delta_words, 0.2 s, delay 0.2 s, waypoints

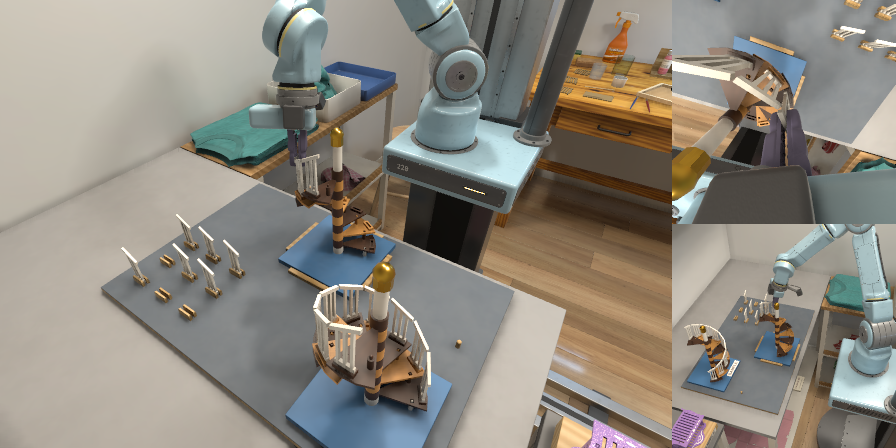R -68 329 579, -3 97 -24, -100 0 10, 3. Base. Camera 566, -1 64 77, 100 1 0

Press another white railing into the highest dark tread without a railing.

R down 2 tipaway 0 close 3
